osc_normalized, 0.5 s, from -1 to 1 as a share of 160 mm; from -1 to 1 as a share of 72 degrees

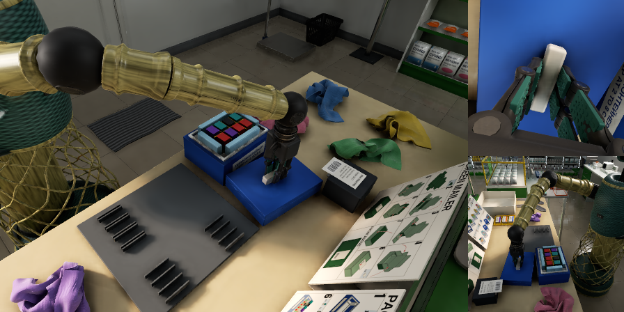R 950 -13 77, 0 0 -100, -79 61 0, 22. Base. Camera 968 -676 756, -16 70 -69, 96 28 6

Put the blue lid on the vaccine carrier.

[-0.002, -0.004, 0.522, 0.000, 0.000, 0.000, 0.79, 0.000, 0.000, 0.000]
